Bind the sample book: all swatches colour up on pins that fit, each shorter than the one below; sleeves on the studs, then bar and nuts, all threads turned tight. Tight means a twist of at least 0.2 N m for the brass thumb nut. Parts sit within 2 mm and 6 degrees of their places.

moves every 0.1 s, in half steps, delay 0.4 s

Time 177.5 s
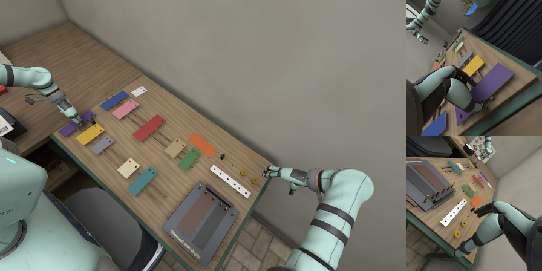C558 R580643295500600500421500561080t513490603i518589604m503590605e553612229 L381681367501600499417501556026t513488604i513437605m505463558e326593339

L501476497
L500462496e494488485
L509450490m500500498
L525440477
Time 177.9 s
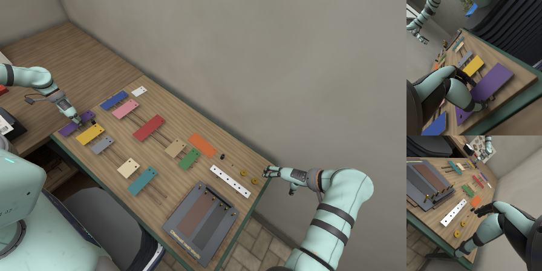C558 R580644295500600500421500561080t513490603i518589604m503590605e553612229 L382681367501600499418501557026t513488604i513437605m505463556e327592340

L548446463
L567470447
L580486436
L583492434499502498500
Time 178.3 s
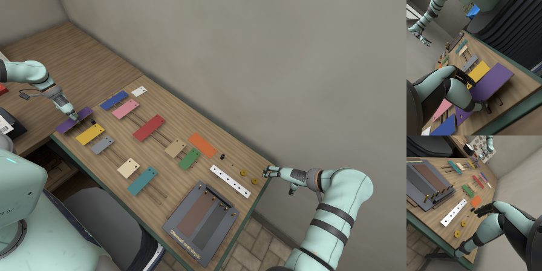C558 R580644295500600500421500561080t513490603i518589604m503590605e553612229 L383672366501600500418501557026t513488604i512437605m505463554e325590336

L583492434
L583494434
L583494432
L583494432
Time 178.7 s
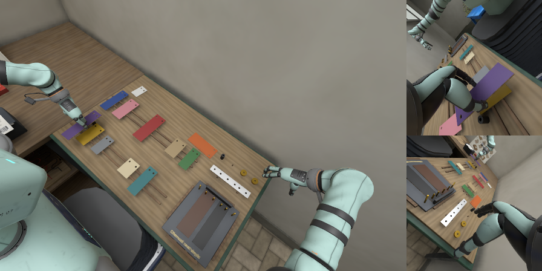C558 R580644295500600500421500561080t513490603i518589604m503590605e553612229 L399666354500600500418500557026t513488604i512437605m505463553e325589336

L570494444499502498500
L549494461
L532496472
L526498474500502500500e528524527
